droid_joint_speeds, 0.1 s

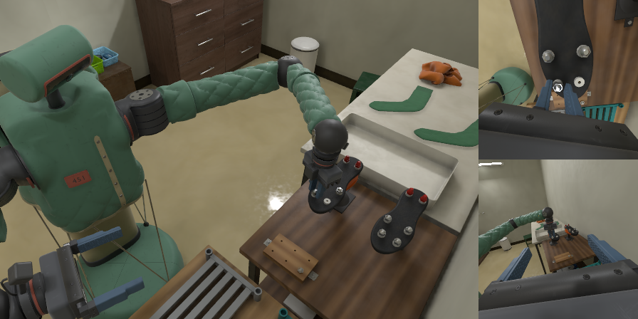R joints 53 35 -17 127 -80 60 -11, 621 -82 406, 17 98 -7, 98 -17 9, 110. L joints 100 76 -86 116 -82 101 117, 635 470 172, 0 0 -100, 97 -24 0, 24. Torso joints 486. Camera 969 -133 928, -54 48 -70, 66 75 1

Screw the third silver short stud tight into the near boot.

[0.00, 0.00, 0.00, 0.00, 0.00, 0.00, 0.00, 0.00, -0.04, 0.01, 0.04, 0.01, -0.01, 0.01, 1.45, 0.78, 0.000]
